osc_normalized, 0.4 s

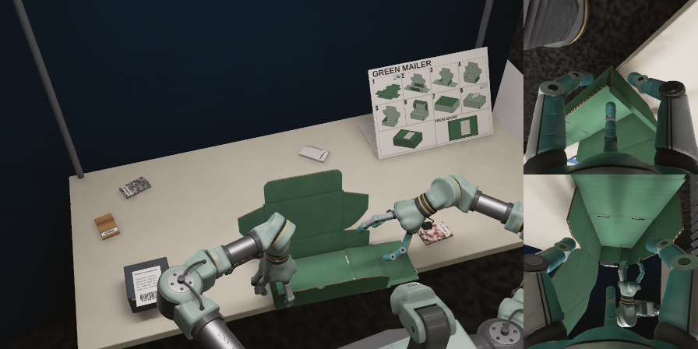R 517 -206 124, 20 72 -66, -82 49 29, 109, tips 0 -63 146, 54 31 147, -54 31 147. L 484 91 77, -1 1 -100, 36 93 1, 57, tips 0 36 147, 32 -18 146, -32 -18 147. Base. Camera -369 395 1409, 67 -22 -70, -35 -93 -4

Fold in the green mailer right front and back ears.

[0.185, -0.177, -0.255, 0.027, -0.005, -0.006, -0.56, 0.000, 0.000, 0.000, 0.000, 0.000, 0.000, 0.000, 0.000, 0.000, 0.152, -0.111, 0.148, 0.021, 0.036, -0.477, 0.20, 0.000, 0.000, 0.000, 0.000, 0.000, 0.000, 0.000, 0.000, 0.000, 0.000, 0.000, 0.000]
